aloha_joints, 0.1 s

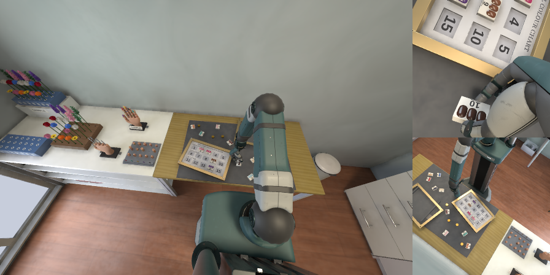R joints -3 62 105 21 -54, 437 -2 74, -43 -50 -75, 37 66 -65, 17, tips 16 24 124, 15 69 125, 7 44 63. Torso joints 807. Base. Camera 11 181 967, 56 6 -83, 11 -99 0
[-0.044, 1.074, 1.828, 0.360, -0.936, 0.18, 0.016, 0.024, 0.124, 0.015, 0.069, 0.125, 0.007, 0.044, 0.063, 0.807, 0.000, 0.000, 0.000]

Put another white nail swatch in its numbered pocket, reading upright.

[-0.145, 1.153, 1.665, 0.640, -1.271, 0.02, 0.017, 0.032, 0.122, 0.016, 0.061, 0.124, 0.007, 0.044, 0.063, 0.807, 0.000, 0.000, 0.000]
